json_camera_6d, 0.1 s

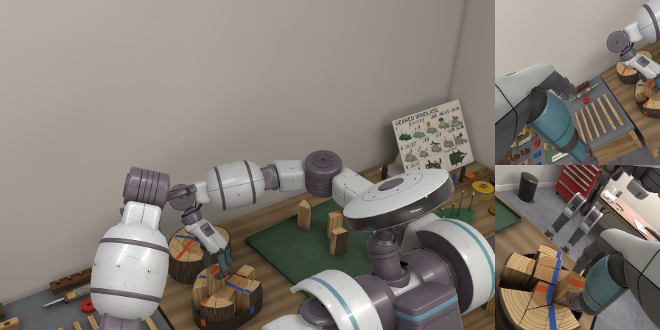R -101 322 1768, 2 87 50, 71 34 -62, 37, tips 21 29 153, 30 86 155, 6 87 154. L -245 182 1352, 1 86 52, 52 44 -74, 119, tips 21 14 152, 30 -130 154, 6 -130 154. Base. Camera 1368, -1 -86 -52
{"right": {"position": [-0.101, 0.322, 1.768], "rotation": [0.705, -0.361, 0.610, 0.709, 0.339, -0.618], "gripper": 0.037, "thumb": [0.021, 0.029, 0.153], "index": [0.030, 0.086, 0.155], "middle": [0.006, 0.087, 0.154]}, "left": {"position": [-0.245, 0.182, 1.352], "rotation": [0.854, -0.276, 0.440, 0.520, 0.435, -0.735], "gripper": 0.119, "thumb": [0.021, 0.014, 0.152], "index": [0.030, -0.130, 0.154], "middle": [0.006, -0.130, 0.154]}, "base": [0.000, 0.000, 0.000]}

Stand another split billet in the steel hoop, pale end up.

{"right": {"position": [-0.100, 0.339, 1.778], "rotation": [0.700, -0.357, 0.619, 0.715, 0.334, -0.615], "gripper": 0.022, "thumb": [0.023, 0.047, 0.149], "index": [0.030, 0.074, 0.152], "middle": [0.006, 0.081, 0.153]}, "left": {"position": [-0.244, 0.182, 1.352], "rotation": [0.854, -0.276, 0.440, 0.519, 0.435, -0.735], "gripper": 0.119, "thumb": [0.021, 0.014, 0.152], "index": [0.030, -0.130, 0.154], "middle": [0.006, -0.130, 0.154]}, "base": [0.000, 0.000, 0.000]}
